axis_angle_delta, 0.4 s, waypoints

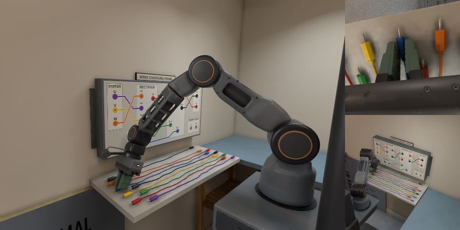R 519 268 20, 1 42 -91, 100 -1 1, 12. Base. Camera -62 615 378, 69 -71 -15, -72 -70 3

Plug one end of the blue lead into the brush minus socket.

position: 0.7 -1.7 5.3; rotation: -0.09 0.00 -1.00 15.6; gripper: 0.0
base: 0.0 0.0 0.0
